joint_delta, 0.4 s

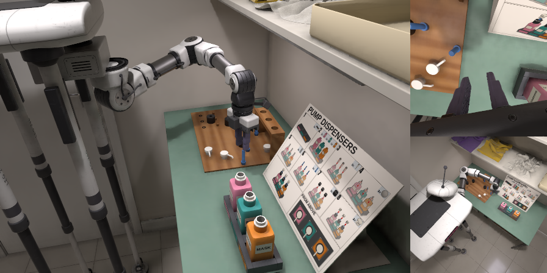R joints -37 101 89 117 79 86 -101, 643 -164 137, -1 0 -100, 37 -93 0, 28. Torso joints 679. Base. Camera 406 -1012 703, 11 85 -52, 98 -17 -6

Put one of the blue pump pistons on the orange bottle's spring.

R428476537505539480570500 B500500500
